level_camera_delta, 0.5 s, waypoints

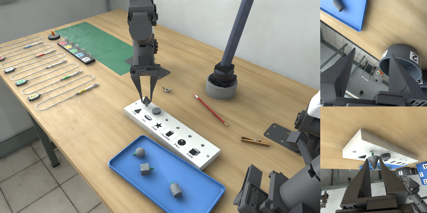R -46 468 595, 5 79 -61, 100 -1 8, 23. L 157 407 205, -45 89 -6, 78 36 -51, 75. Camera 1336, -1 64 77, 100 1 0

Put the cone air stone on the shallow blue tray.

R501477496500500500499
